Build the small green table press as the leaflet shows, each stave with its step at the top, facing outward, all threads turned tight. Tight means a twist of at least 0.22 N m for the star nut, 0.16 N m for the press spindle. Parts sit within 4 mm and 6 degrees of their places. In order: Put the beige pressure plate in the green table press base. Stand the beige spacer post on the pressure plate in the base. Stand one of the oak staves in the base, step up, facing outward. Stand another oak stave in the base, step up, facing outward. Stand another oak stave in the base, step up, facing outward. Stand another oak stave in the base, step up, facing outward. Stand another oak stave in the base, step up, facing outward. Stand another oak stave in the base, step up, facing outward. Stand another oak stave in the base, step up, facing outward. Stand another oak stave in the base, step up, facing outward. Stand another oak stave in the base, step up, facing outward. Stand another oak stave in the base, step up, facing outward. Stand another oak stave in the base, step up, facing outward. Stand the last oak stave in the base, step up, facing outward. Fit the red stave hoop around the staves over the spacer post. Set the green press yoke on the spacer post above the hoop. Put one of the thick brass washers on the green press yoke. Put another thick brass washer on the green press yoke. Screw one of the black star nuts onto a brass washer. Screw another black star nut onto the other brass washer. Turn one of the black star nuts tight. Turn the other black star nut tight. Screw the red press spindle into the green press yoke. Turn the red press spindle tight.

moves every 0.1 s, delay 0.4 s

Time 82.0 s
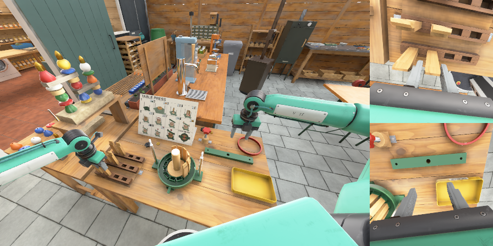C542 R568620356500600500598500482060e643554301 L393649329500600500596500472034e343575252

hold
L500488499
L501477499500501500500e499488502
L506475498500504500500e500489504
L513480498500509500500
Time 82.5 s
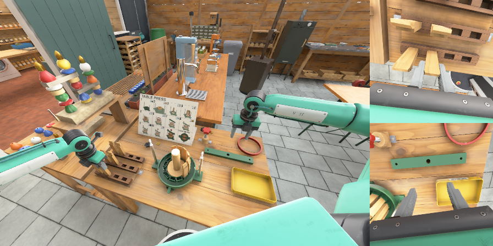C542 R568620356500600500598500482060e643554301 L393649329500600500596500471026e343575252

L527484498500518500500
L540486499500526500500
L548488500500531501500
L551489500500532501500e516498535
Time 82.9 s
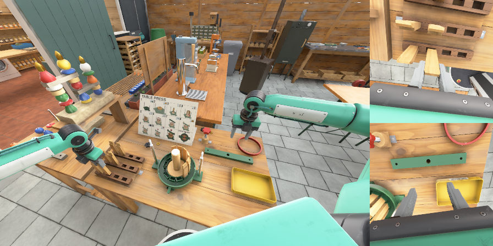C542 R568620356500600500598500482060e643554301 L395641329500600500595500467026e343572252

L551491501500532500500
L551492502500532500500
L551494502500533500500
L551494502500533500500
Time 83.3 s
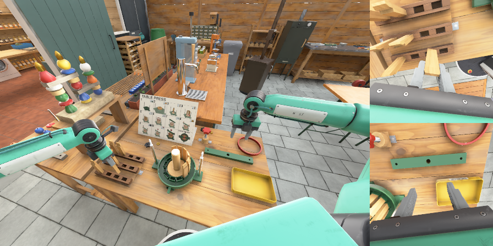C542 R568620356500600500598500482060e643554301 L412635329499600500575500434026e346572261

L551494503500532499500e531498538
L551494503500532499500e533497537
L550497506501532500500e536499536
L548501510501530500500e538500534
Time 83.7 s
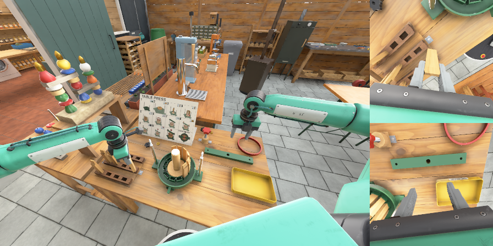C542 R568620356500600500598500482060e643554301 L434633330499600500535500406026e356571277

L542506517500522500500e538504530
L534511521500512499500e535508524
L523512518
L513509513501501499500
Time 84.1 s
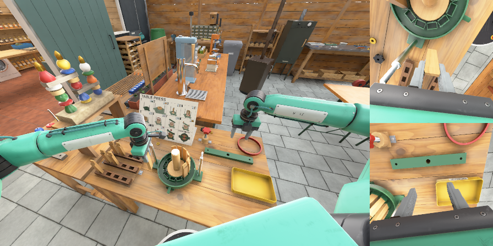C542 R568620356500600500598500482060e642554301 L456631333499600500487500401026e369571292

L505505506
hold
hold
hold
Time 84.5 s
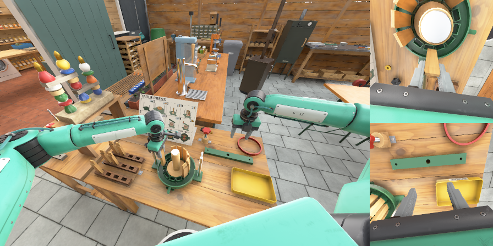C542 R568620356500600500598500482060e642554300 L469636341500600500471500404026e383573302

L499503499500499500500
L499508499
L500510499
L500510500
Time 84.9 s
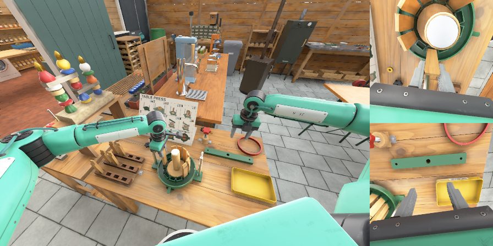C542 R568620356500600500598500482060e642554301 L470637342500600500471500404026e385574304

L499511499
L499512499
L499507499
hold
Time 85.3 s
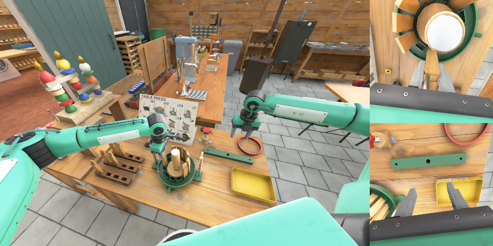C542 R568620356500600500598500482060e642554301 L470640342500600500472500404026e385575303

hold
L499500498500500500510
hold
hold
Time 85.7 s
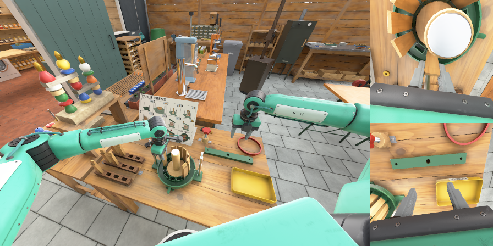C542 R568620356500600500598500482060e642554301 L470644342500600500472500404026e386578303

L500499499
L500493499
L500481499
L498473498
L497473496
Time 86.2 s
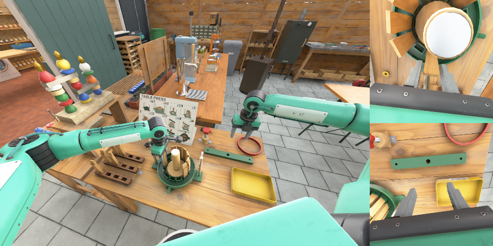C542 R568620356500600500598500482060e642554301 L470644342500600500472500404036e386578303

L490478490
L478483482
L466487478e468490479
L457490479
